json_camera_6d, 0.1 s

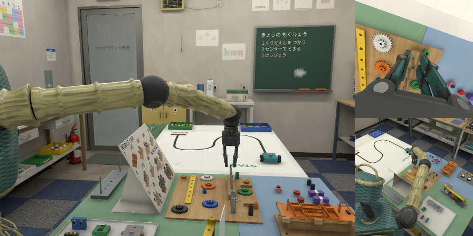R 249 207 1444, 1 98 18, 99 1 -13, 24. Base. Camera 1309, -1 -98 -18
{"arm": {"position": [0.249, 0.207, 1.444], "rotation": [0.128, -0.180, 0.975, 0.992, 0.014, -0.128], "gripper": 0.024}, "base": [0.000, 0.000, 0.000]}

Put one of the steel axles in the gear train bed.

{"arm": {"position": [0.249, 0.219, 1.447], "rotation": [0.129, -0.182, 0.975, 0.992, 0.014, -0.128], "gripper": 0.024}, "base": [0.000, 0.000, 0.000]}
